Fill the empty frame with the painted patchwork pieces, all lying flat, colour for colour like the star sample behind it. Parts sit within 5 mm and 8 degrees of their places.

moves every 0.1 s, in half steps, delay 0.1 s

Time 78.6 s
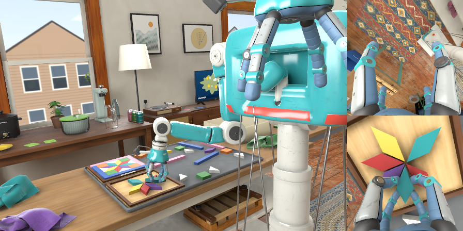C510 R475610503482598496554513583032t500478623i522500623m500523623r477500623e549570509 L538507329500600499440501580126t500573623i573500623m500427623r427500623e598476330

R495506497
hold
R496506499i486499494m501488495r512499495
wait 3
Ri486499494m501488495r512499495
R499508498i486499494m501488495r512499495
Ri486499494m501488495r512499495
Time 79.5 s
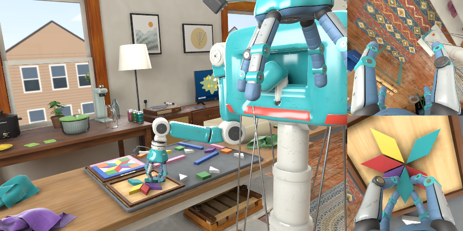C510 R475610503482598496554513583032t500478623i522500623m500523623r477500623e549570509 L538507329500600499440501580126t500573623i573500623m500427623r427500623e598476330

Ri486499494m501488495r512499495
Ri486499494m501488495r512499495
Ri486499494m501488495r512499495
Rt500505498i493499497m500494498r506499498
R497508497t500501500i499500500m500499500r501500500
Rt500498500i501500500m500501500r499500500
Rt500497500i503500500m500503500r497500500
Rt500496500i504500500m500504500r496500500
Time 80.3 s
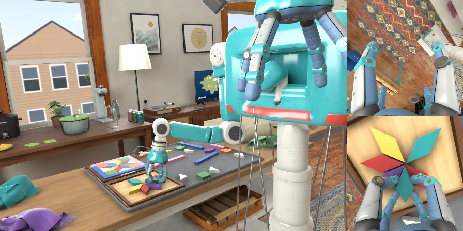C510 R475610503482598496554513583035t500476623i524500623m500525623r476500623e549570509 L538507329500600499440501580126t500573623i573500623m500427623r427500623e598476330

R497504499t500496500m500504500r496500500
R497496499i504500500m500502500
R497482499m500501500
R502478506t500499500m500501500
R510488520499498498500
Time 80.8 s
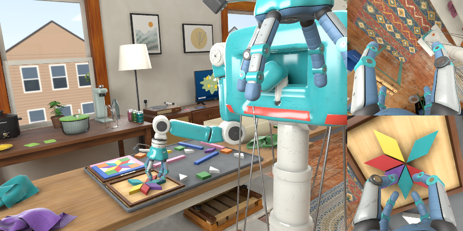C510 R475607503481598496554513583043t500472623i529500623m500528623r472500623e549570509 L538507329500600499440501580126t500573623i573500623m500427623r427500623e598476330

R526498542501494497500
R544500566501490496500e586492561
R558500585500488494500e599486576
R566502599500488494500e609476579
R571506606502486493500e615466579
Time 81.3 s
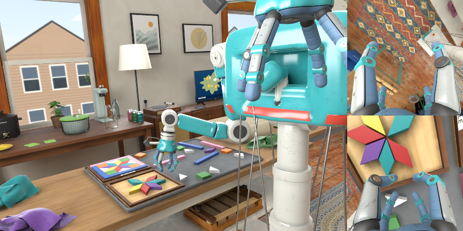C510 R487604520485599496547511587044t500471623i529500623m500529623r471500623e557570518 L538507329500600499440501580126t500573623i573500623m500427623r427500623e598476330

R573506607502486493500e616456577
R573506607502486493500e615448573
R573506607502486493500e611442568
R573506607502486493500e607434561
R573506607501486496500e603430554
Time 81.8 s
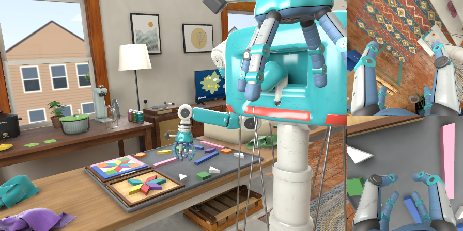C510 R508604549491600497536506593044t500471623i529500623m500529623r471500623e575562536 L538507329500600499440501580126t500573623i573500623m500427623r427500623e598476330

R573506607503486495500e595426548
R573506605502486493500
R573506605502484493500
R573506605503484495500
R569508600503486495500e550454512
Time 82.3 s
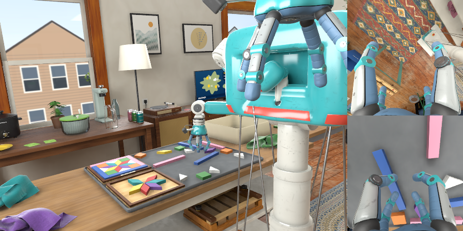C510 R528604579496600498523503597044t500471623i529500623m500529623r471500623e590548550 L538507329500600499440501580126t500573623i573500623m500427623r427500623e598476330

R563516589503488495500e533468504
R549520569503490495500e522476504
R534518548503494495500e512488498
R516516524501496497500e506498494
R504510507e509496495
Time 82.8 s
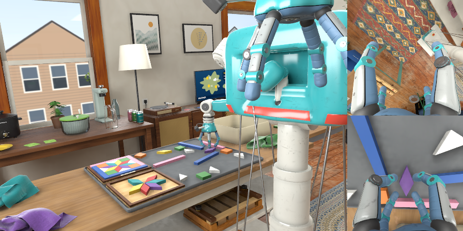C510 R543607599500600500514500599044t500471623i529500623m500529623r471500623e594543553 L538507329500600499440501580126t500573623i573500623m500427623r427500623e598476330

hold
hold
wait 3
R496502495
R496500495
hold
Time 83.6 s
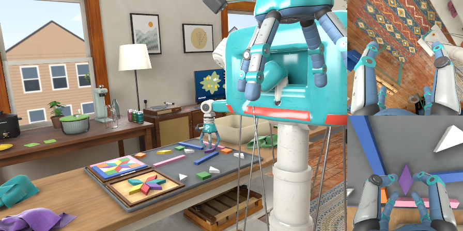C510 R543608600500600501514500599044t500471623i529500623m500529623r471500623e594544552 L538507329500600499440501580126t500573623i573500623m500427623r427500623e598476330

hold
hold
R497514497499502498500
R497524497499504498500
R497526497
R497524497
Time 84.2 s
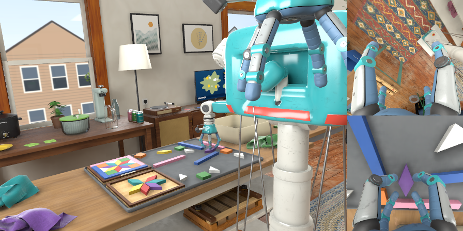C510 R543610600500600501516499599044t500471623i529500623m500529623r471500623e593545552 L538507329500600499440501580126t500573623i573500623m500427623r427500623e598476330

R497520497
R497514497
hold
hold
hold
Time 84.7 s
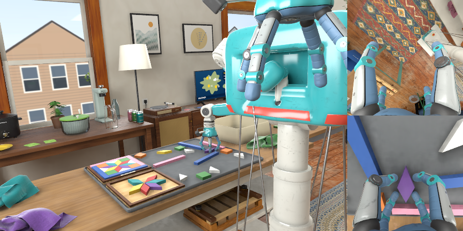C510 R543613600500600501516499599044t500471623i529500623m500529623r471500623e592546551 L538507329500600499440501580126t500573623i573500623m500427623r427500623e598476330

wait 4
R497502499t500505500i495500500m500495500r505500500
R498504501
Rt500505500i495500500m500495500r505500500
Rt500505500i494500500m500495500r505500500
Rt500501500i499500500m500495500r505500500
R497502497m500499500r503500500
R497496497t500505498i493500497m500494498r505500498
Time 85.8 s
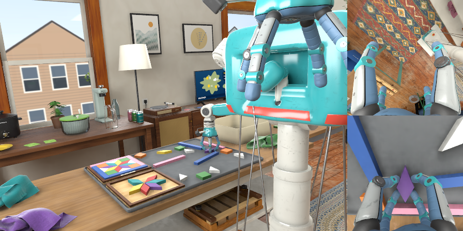C510 R543613600500600501516499599034t500476624i525500624m500524624r477500624e592546551 L538507329500600499440501580126t500573623i573500623m500427623r427500623e598476330

R497488497t500509496i487500495m500490495r509500495
R497476497t500508497i488500496r509500496
R494470494
R487476485498492501500m500491497
R475484474498482501500
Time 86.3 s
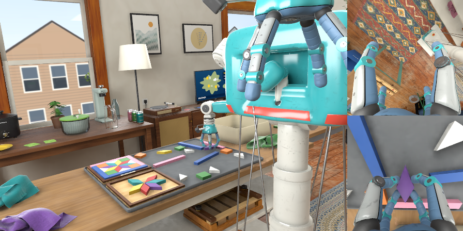C510 R543608600500600501516499599032t500477623i524500623m500523623r478500623e594545552 L538507329500600499440501580126t500573623i573500623m500427623r427500623e598476330

R457484455498466501500
R443484438496454501500
R431488425496444501500
R424496417496438501500
R421500414496436501500m500490496r509500496
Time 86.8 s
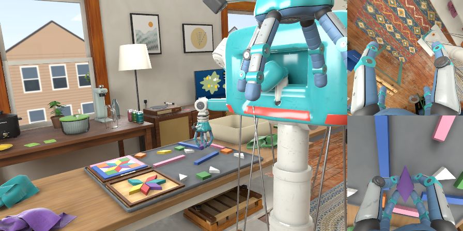C510 R532603588499600499482501598032t500477623i524500623m500523623r478500623e591545554 L538507329500600499440501580126t500573623i573500623m500427623r427500623e598476330

R420502412494436502500t500508497i488500495r510500496
R420504412494436500500m500489496
R420504412496436499500
R421504414496436499500
R423506413493436498500
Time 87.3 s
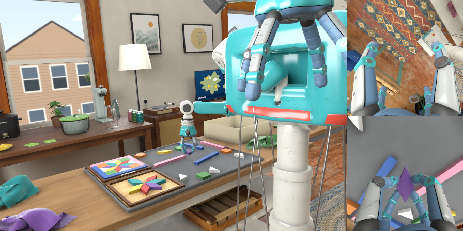C510 R511603565500600495429504571032t500477623i523500623m500523623r478500623e576550561 L538507329500600499440501580126t500573623i573500623m500427623r427500623e598476330

R423506413493436498500
R421504414495436497500
R421504414495436497500t500509497i487500495r511500496
R420506412495436497500m500488496
R423506413497436497500
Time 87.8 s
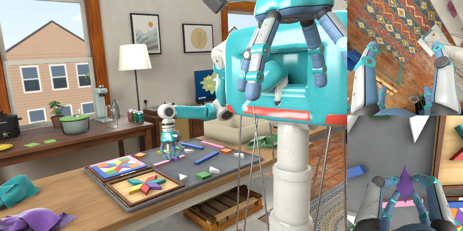C510 R490603542506600492402507518032t500477623i523500623m500523623r478500623e548554565 L538507329500600499439501580126t500573623i573500623m500427623r427500623e598476330

R423506413497436497500t500509496m501488495e437498494
R421506414497436497500m501487495r512500495
R421506414497436497500i486500494
R421508414497436497500
R421510416499438496500
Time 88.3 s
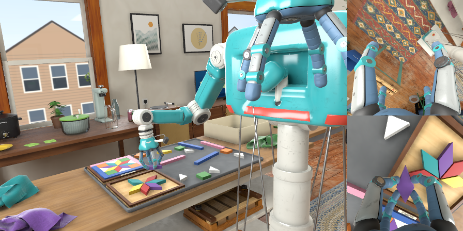C510 R469603519513599496410510458032t500478623i523500623m500522623r478500623e516555555 L538507329500600499439501580126t500573623i573500623m500427623r427500623e598476330

R425514421499444496500
R432518431499450496500
R448520449499462496500
R463518468499476498500
R478518484500490500500
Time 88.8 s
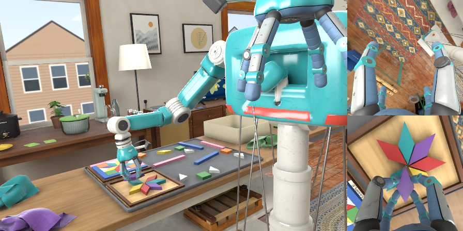C510 R452605500517598503441512420032t500477623i523500623m500522623r478500623e494550537 L537507329500600499439501580126t500573623i573500623m500427623r427500623e598476330

R489518493
R493516498
hold
R493510498
hold
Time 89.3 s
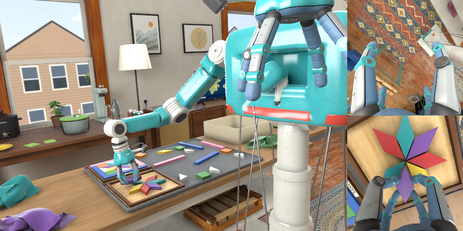C510 R451607498517598504445512417032t500477623i523500623m500522623r478500623e492549534 L538507329500600499439501580126t500573623i573500623m500427623r427500623e598476330

hold
hold
hold
R494510500
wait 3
R490512495499498498500
R489516493499496496500
R492520494
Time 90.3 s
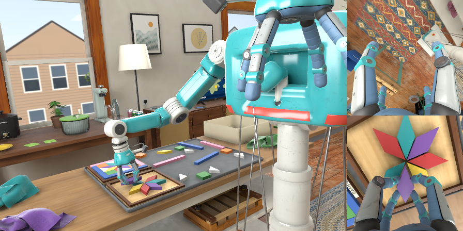C510 R451608498517598504445513417032t500477623i523500623m500522623r478500623e492549534 L538507329500600499439501580126t500573623i573500623m500427623r427500623e598476330

R492522496
R496518499
R497514499
R499512498
R497510499i486499495m501487494r512499495
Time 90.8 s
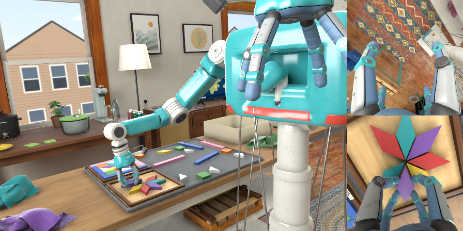C510 R451610498518598503447513416032t500477623i523500623m500522623r478500623e493549532 L538507329500600499439501580126t500573623i573500623m500427623r427500623e598476330

R496508499
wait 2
R492510496t500507497i489499496m501490496r509499496
Rt500502499i496500499m500497499r503500499
R493510498t500499500i501500500m500501500r499500500
Rt500498500i502500500m500502500r498500500
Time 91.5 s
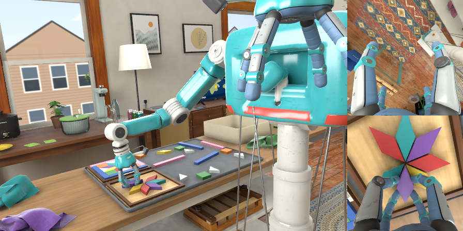C510 R452610498518598503447513416033t500477623i524500623m500523623r478500623e493550533 L538507329500600499439501580126t500573623i573500623m500427623r427500623e598476330

R493508498t500497500i503500500m500503500r497500500
R492504496t500496500i504500500m500504500r496500500
R493490498t500496500m500504500r495500500
R494478500
R498484513
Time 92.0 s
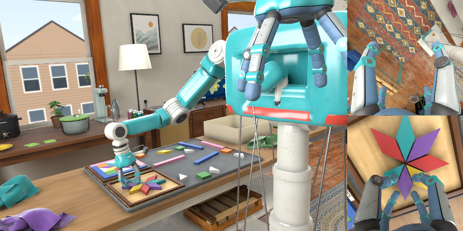C510 R452609498518598504447513416042t500472623i528500624m500527623r473500623e493550533 L538507329500600499439501580126t500573623i573500623m500427623r427500623e598476330

R502496533499502503500
R508500560
R517500583499502503500
R523502602499504504500
R526506616500506506500e604484631
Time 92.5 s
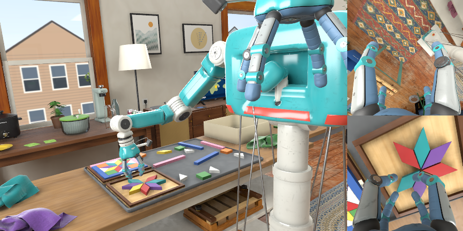C510 R455605511516599503446511417045t500471623i529500624m500529623r471500623e498548546 L538507329500600499440501580126t500573623i573500623m500427623r427500623e598476330

R527506619499506504500
R527506619497504505500
R527506619500504506500
R527508621500504506500
R529508621499504504500
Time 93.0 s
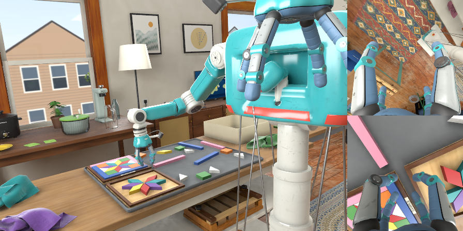C510 R463604543510599501441507419045t500471623i529500624m500529623r471500623e515543569 L538507329500600499440501580126t500573623i573500623m500427623r427500623e598476330

R529508621499506504500
R529508619499506504500
R529508619500504506500
R529508621500504506500
R531508618499504504500e589470531
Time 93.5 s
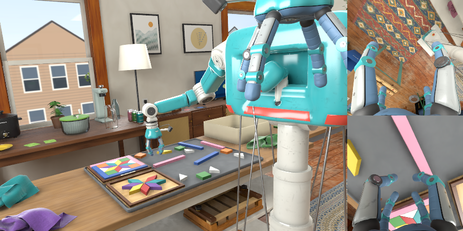C510 R472604576505600501438504422045t500471623i529500624m500529623r471500623e531533582 L538507329500600499440501580126t500573623i573500623m500427623r427500623e598476330

R527514607499504504500
R524522591499504504500
R516522566
R511518543501502502500
R502512518
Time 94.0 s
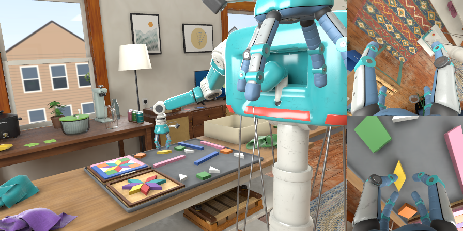C510 R479606603501600500435500424045t500471623i529500624m500529623r471500623e539530586 L538507329500600499440501580126t500573623i573500623m500427623r427500623e598476330

hold
R497506497
hold
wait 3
R498506494
hold
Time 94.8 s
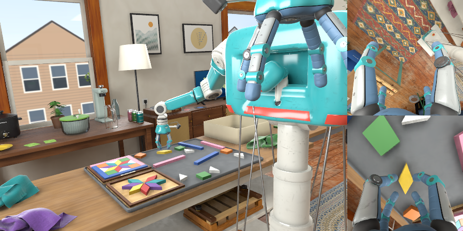C510 R480607606500600501434500424045t500471623i529500624m500529623r471500623e539530586 L538507329500600499440501580126t500573623i573500623m500427623r427500623e598476330

R498506494
hold
hold
R497516497500504500500
R496528495499506498500
R496532495497504499500
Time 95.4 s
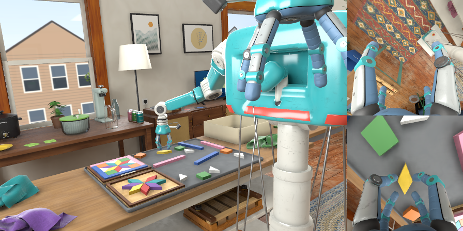C510 R480608606500600501434500425045t500471623i529500624m500529623r471500623e539530586 L538507329500600499440501580126t500573623i573500623m500427623r427500623e598476330

R497528497
R499522498500500500500
R499514498
hold
R497506497
